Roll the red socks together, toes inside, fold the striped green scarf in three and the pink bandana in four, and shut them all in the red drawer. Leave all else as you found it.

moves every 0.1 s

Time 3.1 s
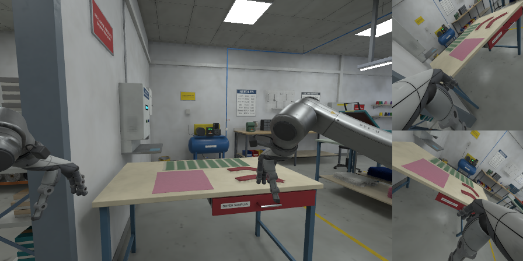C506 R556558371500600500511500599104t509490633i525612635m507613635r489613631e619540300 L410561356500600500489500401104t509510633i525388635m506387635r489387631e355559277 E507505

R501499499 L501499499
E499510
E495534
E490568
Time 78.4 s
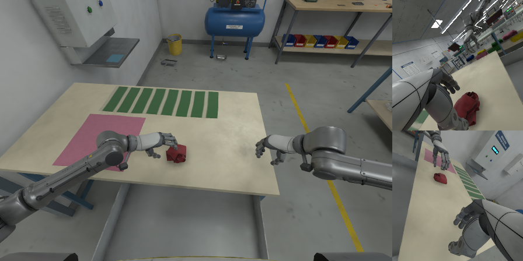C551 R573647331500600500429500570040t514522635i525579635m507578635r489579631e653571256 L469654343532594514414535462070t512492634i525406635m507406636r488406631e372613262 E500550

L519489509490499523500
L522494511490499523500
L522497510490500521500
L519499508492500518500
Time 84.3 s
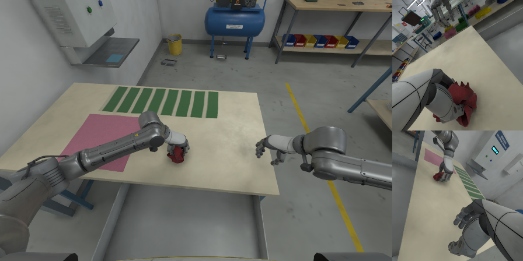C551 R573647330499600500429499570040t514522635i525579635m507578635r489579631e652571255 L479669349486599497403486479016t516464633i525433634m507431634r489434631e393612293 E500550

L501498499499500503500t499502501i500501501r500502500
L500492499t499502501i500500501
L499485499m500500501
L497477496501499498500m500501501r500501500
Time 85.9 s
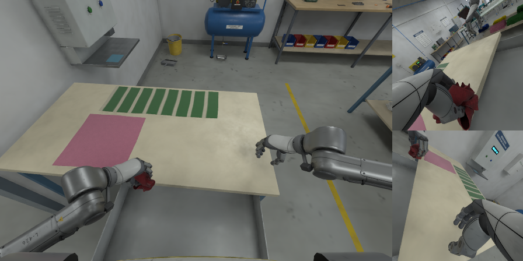C551 R573647331499600500429499570040t514522635i525579635m507578635r489579631e653571256 L450655313508599512432515428018t516467634i525433635m507432636r489438631e368615226 E500550

L475511466505485494500
L480520473507488494500
L485530481508491494500
L491540489509495494500
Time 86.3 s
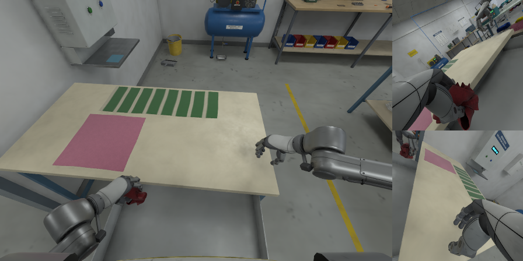C551 R573647331499600500429499570040t514522635i525579635m507578635r489579631e652571256 L442663302516596523448528419018t516467634i525433635m507432636r489438631e376614196 E500550

L496546495510498494500
L499545499510499494500
L501541501509500495500
L502534501508500496500
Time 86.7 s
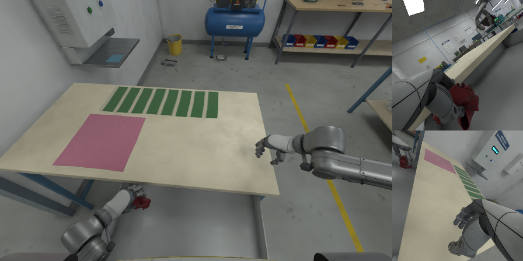C551 R573647331499600500429500570040t514522635i525579635m507578635r489579631e652571256 L441682302523590537453544424018t516467634i525433635m507432636r489438631e386619189 E500550

L502528501506500497500
L501523502504500497500
L501517502503500498500
L500510500502500499500
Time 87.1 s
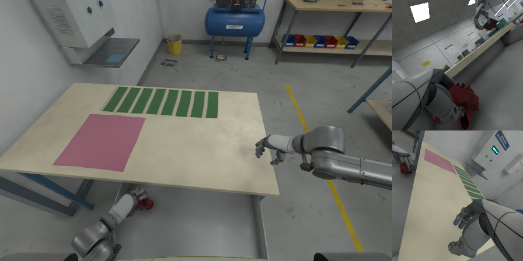C551 R573647331499600500429500570040t514522635i525579635m507578635r489579631e652571256 L442693303527586544455552427018t516467634i525433635m507432636r489438631e390624191 E500550

hold
hold
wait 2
Lt500501500i500499500m500499500r500499500
Lt499508500i500492500m500492500r500490501
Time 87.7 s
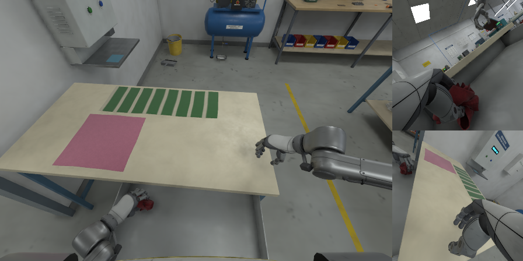C551 R573647331499600500429500570040t514522635i525579635m507578635r489579631e652571256 L442693303528585544455552428019t516467634i525433635m507432636r489438631e390624192 E500550

Lt497515500i500483500m500484500r500479501
Lt497517500i500482500m500483500r500482500
Lm500488500r500489499
Lr500492499
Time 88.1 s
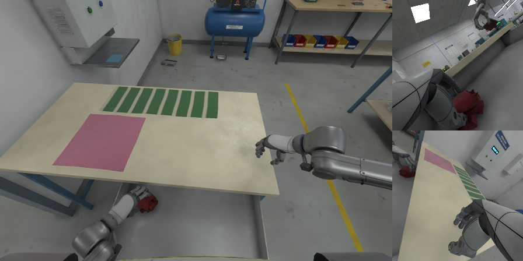C551 R573647331499600500429500570040t514522635i525579635m507578635r489579631e652571256 L442693303528585544455552428054t513484634i525414636m507414636r489418632e390624192 E500550

hold
hold
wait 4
L499499499
L499498499
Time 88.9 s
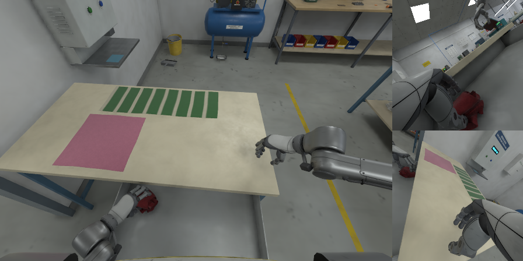C551 R573647331499600500429500570040t514522635i525579635m507578635r489579631e652571256 L442693303528585544455552428057t513486634i525413635m507413636r489412631e390624191 E500550

L499498498
hold
L499499498
L498498497
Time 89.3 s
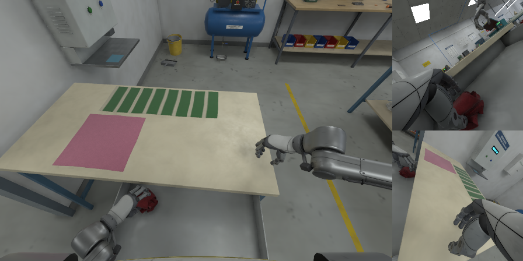C551 R573647331499600500429500570040t514522635i525579635m507578635r489579631e652571256 L442693303528585544455552428057t513486634i525413635m507413636r489412631e390623191 E500550

L497497495499500501500
L496497493498500501500
L495494492497500502500
L495488492495500503500
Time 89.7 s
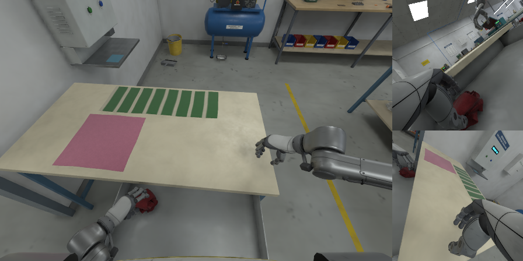C551 R573647331499600500429500570040t514522635i525579635m507578635r489579631e652571256 L440691300526587542454549426057t513486634i525413635m507413636r489412631e388621189 E500550

L496479494493500504500
L498470496491500506500
L500461500489499507500
L502455504488499507500
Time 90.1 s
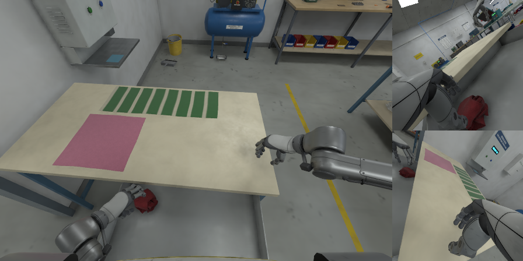C551 R573647331499600500429500570040t514522635i525579635m507578635r489579631e652571256 L439682298519593531451537421057t513486634i525413635m507412636r489412631e383616188 E500550

L502454510488499507500e481497526
L500460517489498506500
L498467525491496504500
L496476535494494503500
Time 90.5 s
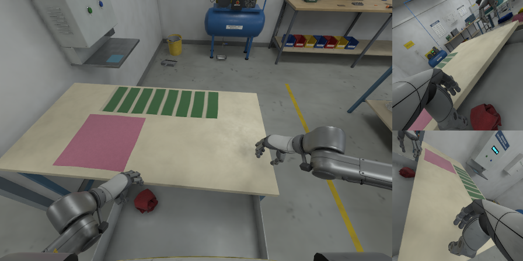C551 R573647331500600500429500570040t514522635i525579635m507578635r489579631e652571256 L439662306509599514452517414057t513486634i525413635m507412636r489412631e376617203 E500550

L494482542495492503500
L493486546495491502500
L492488548496491501500
L492489549496491501500
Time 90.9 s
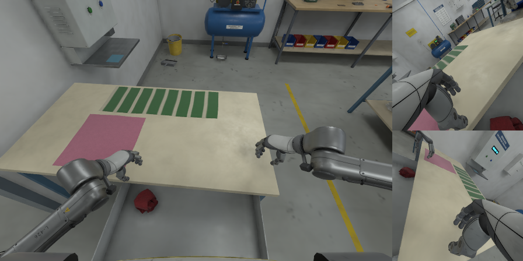C551 R573647331500600500429500570040t514522635i525579635m507578635r489579631e652571256 L436656325504600507463508407057t513486634i525413635m507412636r489412631e376623227 E500550

L493489549496491502500
L493489547497491502500
L493489542498492502500
L494491534498493501500
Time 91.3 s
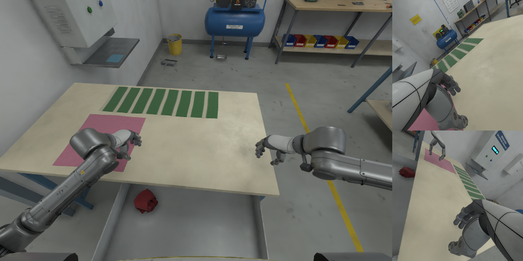C551 R573647331500600500429500570040t514522635i525579635m507578635r489579631e652571255 L433651346501600501476502403057t513486634i525413635m507412636r489412631e379624249 E500550

L496494523499495501500
L498497510500498501500
hold
hold
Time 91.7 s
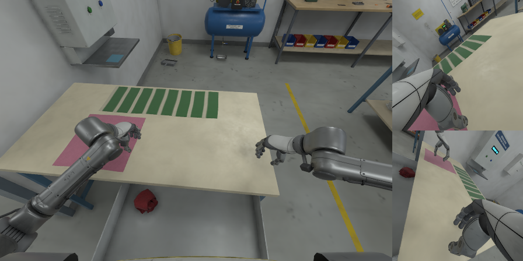C551 R573647331500600500429500570040t514522635i525579635m507578635r489579631e652571255 L432650352500600500480500402057t513486634i525413635m507412636r489412631e381624256 E500550

hold
hold
hold
R500503499e500503502 L500503499e501505501
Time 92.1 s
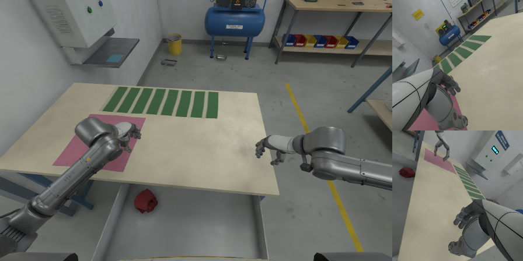C551 R573647331499600500429499570040t514522635i525579635m507578635r489579631e652571255 L432650352500600500480500402057t513486634i525413635m507412636r489412631e381624256 E500550

R500510499e500510502 L500510499e501512502
R499515499e500516502 L499515499e501517502
R499513499e500515501 L499513499e500515502
R499506499 L500507499
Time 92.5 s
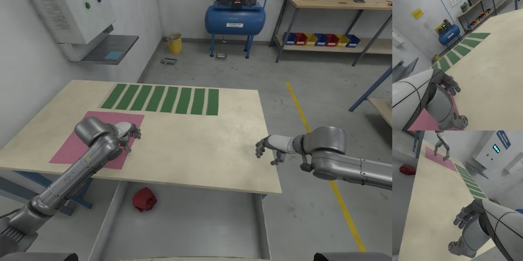C551 R573647330499600500429500570040t514522635i525579635m507578635r489579631e652570255 L432650352500600500480500402057t513486634i525413635m507412636r489412631e381624256 E500550

hold
R500499499
hold
hold
